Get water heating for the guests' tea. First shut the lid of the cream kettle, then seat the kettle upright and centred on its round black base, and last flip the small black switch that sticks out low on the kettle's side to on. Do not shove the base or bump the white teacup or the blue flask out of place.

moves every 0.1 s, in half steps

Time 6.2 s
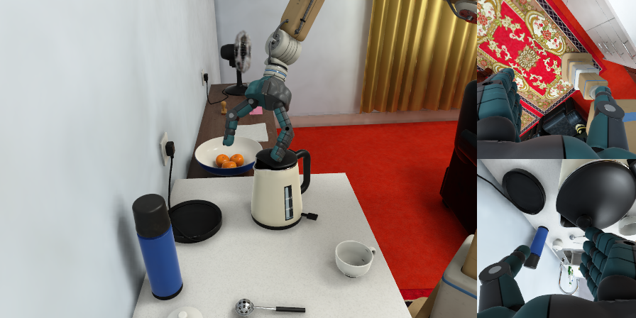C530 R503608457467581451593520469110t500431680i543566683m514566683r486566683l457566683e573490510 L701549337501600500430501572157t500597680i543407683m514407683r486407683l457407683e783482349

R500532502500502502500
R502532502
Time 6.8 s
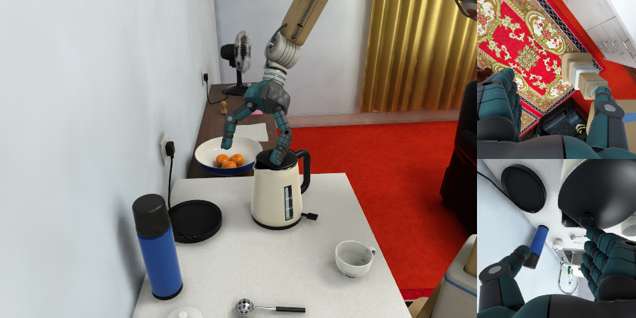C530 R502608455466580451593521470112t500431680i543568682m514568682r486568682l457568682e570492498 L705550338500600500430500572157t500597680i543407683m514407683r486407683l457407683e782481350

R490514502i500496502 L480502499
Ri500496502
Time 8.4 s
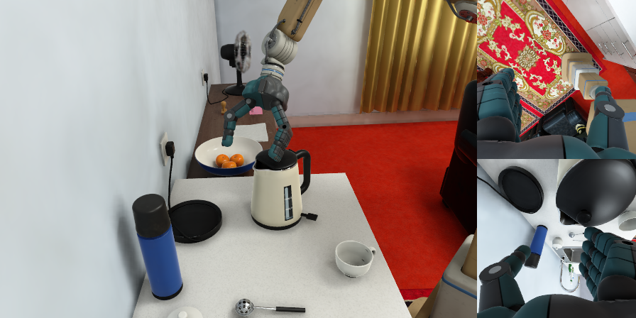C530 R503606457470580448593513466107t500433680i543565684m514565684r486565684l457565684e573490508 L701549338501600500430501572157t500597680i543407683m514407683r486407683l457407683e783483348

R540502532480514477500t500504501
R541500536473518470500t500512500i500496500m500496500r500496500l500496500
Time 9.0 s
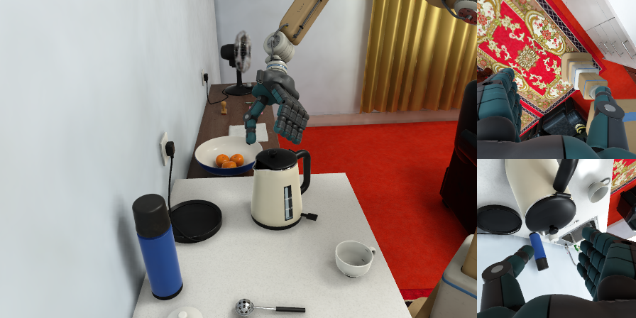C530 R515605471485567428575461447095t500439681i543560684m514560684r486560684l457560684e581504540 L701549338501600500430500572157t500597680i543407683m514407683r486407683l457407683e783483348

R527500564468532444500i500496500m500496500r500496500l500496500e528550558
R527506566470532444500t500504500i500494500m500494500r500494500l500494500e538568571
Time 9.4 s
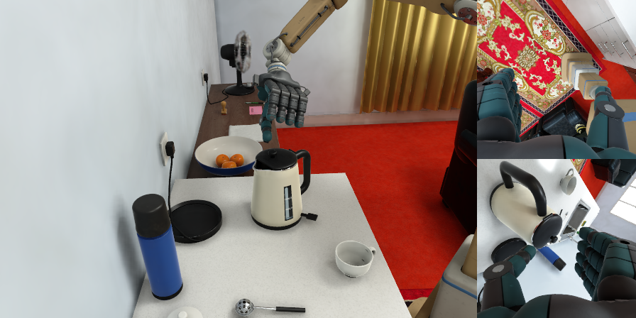C530 R520607484492557418541427445086t500443681i543555684m514555684r486555684l457555684e589519554 L701549338501600500430500572157t500597680i543407683m514407683r486407683l457407683e783483348

R537534573477532433500t500504500i500495500m500495500r500495500l500495500
R538544569478532429500t500506500i500494500m500494500r500494500l500494500
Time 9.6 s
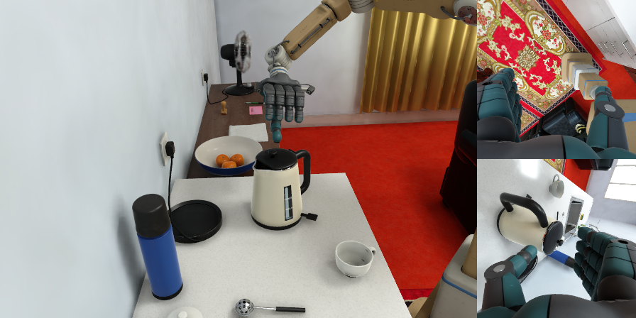C530 R525611495496550413506413450080t500446681i543551684m514551684r486551684l457551684e594530559 L701549338501600500430500572157t500597680i543407683m514407683r486407683l457407683e783483348

R541556562477532425500i500495500m500495500r500495500l500495500
R545564553479530422500t500506500i500493500m500493500r500493500l500493500
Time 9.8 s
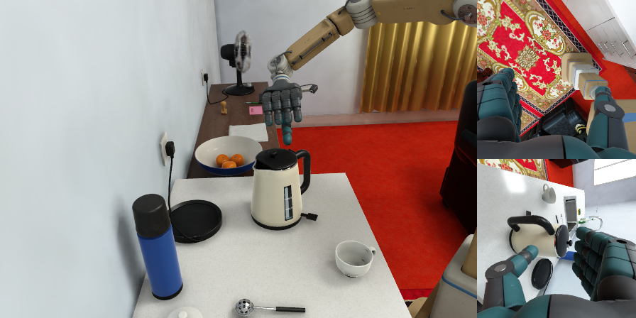C530 R530618501498543410474412459074t500448681i543548684m514548684r486548684l457548684e599543562 L701549338501600500430500572157t500597680i543407683m514407683r486407683l457407683e783483348

R547570541478528418500t500510500
R545572529478526418500t500507500i500493500m500493500r500493500l500493500
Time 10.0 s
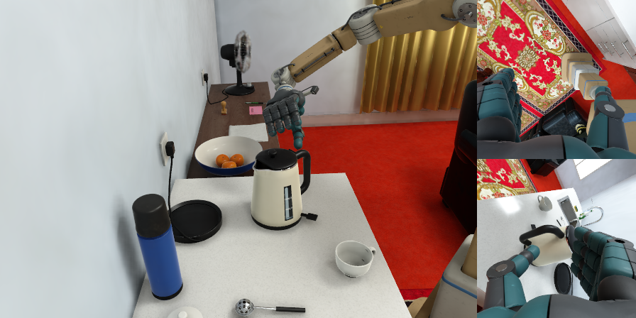C530 R535626506500535406444422471067t500452681i543544684m514544684r486544684l457544684e603556561 L701549338501600500430500572157t500597680i543407683m514407683r486407683l457407683e783483348

R543570517481522422500t500510500
R537564504482520428500t500505500i500494500m500494500r500494500l500494500
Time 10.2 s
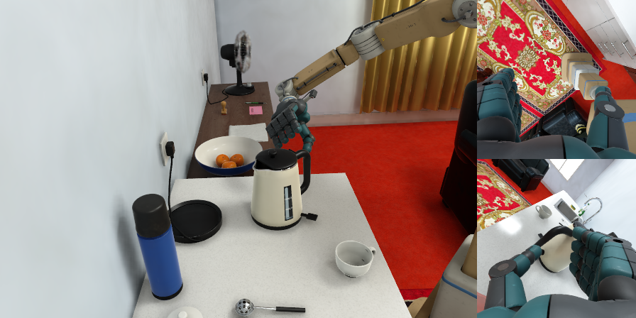C530 R540633507501527404421441482059t500456681i543541684m514541684r486541684l457541684e605568558 L701549338501600500430501572157t500597680i543407683m514407683r486407683l457407683e783483348

R527554493483516438500t500505500i500494500m500494500r500494500l500494500
R520548488485512446500t500506500i500494500m500494500r500494500l500494500
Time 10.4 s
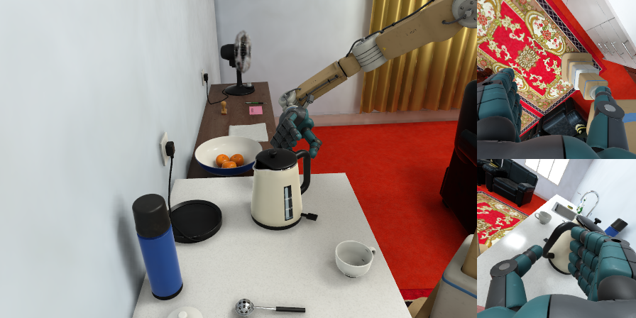C530 R543639506501520402409460491054t500458681i543538684m514538684r486538684l457538684e606576553 L701549338501600500430501572157t500597680i543407683m514407683r486407683l457407683e783483348

R511540484486510454500t500506498i500497499m500497499r500497499l500497499
R507534481489510461500t500514497i500495499m500495499r500495499l500495499
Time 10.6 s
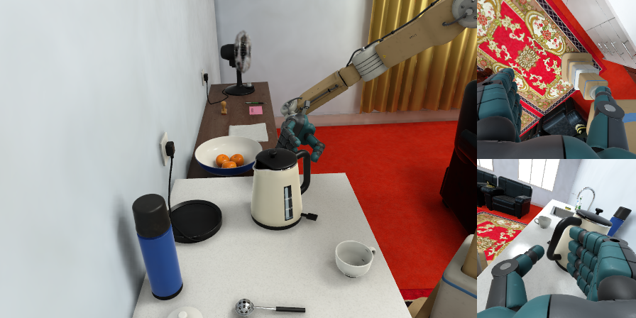C530 R544643503500515401403476497048t500462680i543535684m514535684r486535684l457535684e605583547 L701549338501600500430501572157t500597680i543407683m514407683r486407683l457407683e783483348

R501526482493508471500t500502500i500498500m500498500r500498500l500498500
R499520484494506479500i500499500m500499500r500499500l500499500
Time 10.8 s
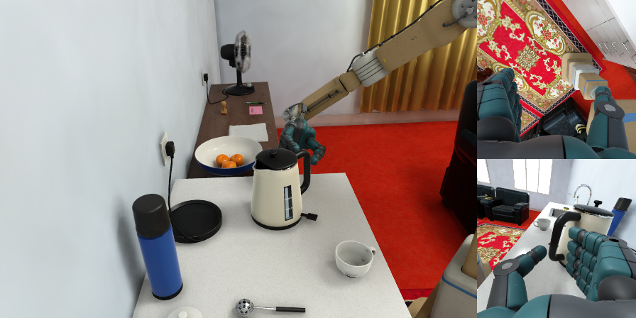C530 R544646501498512401401487500042t500466680i543534683m514534683r486534683l457534683e604586544 L701549338501600500430501572157t500597680i543407683m514407683r486407683l457407683e783483348

R496512488496504487500
R497506492497502492500
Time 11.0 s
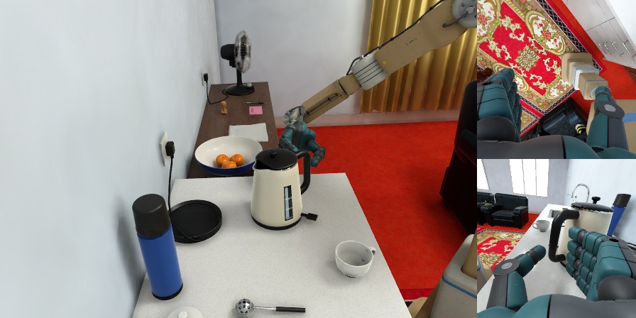C530 R543647500498510401400492502044t500464680i543534683m514534683r486534683l457534683e603588541 L701549338501600500430501572157t500597680i543407683m514407683r486407683l457407683e783483348

R499504496499502496500
Rt500499500
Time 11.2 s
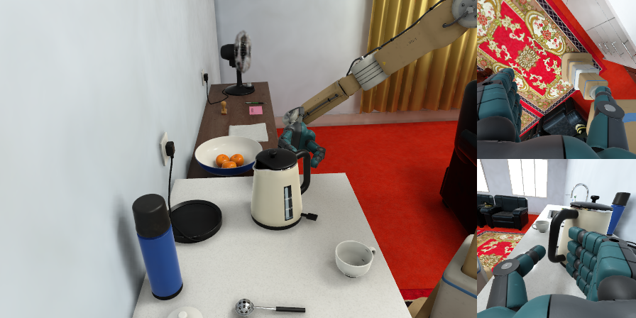C530 R543647499497510401400493502045t500463681i543534683m514534683r486534683l457534683e603589541 L701549338501600500430501572157t500597680i543407683m514407683r486407683l457407683e783483348

hold
hold
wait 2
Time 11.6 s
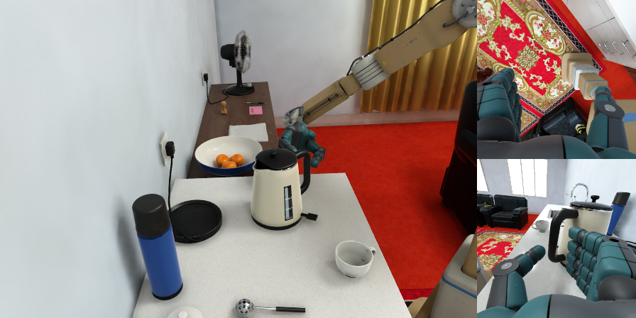C530 R543647500497510401400493502045t500463681i543534683m514534683r486534683l457534683e604589541 L701549338501600500430501572157t500597680i543407683m514407683r486407683l457407683e783483348

R500502502
hold
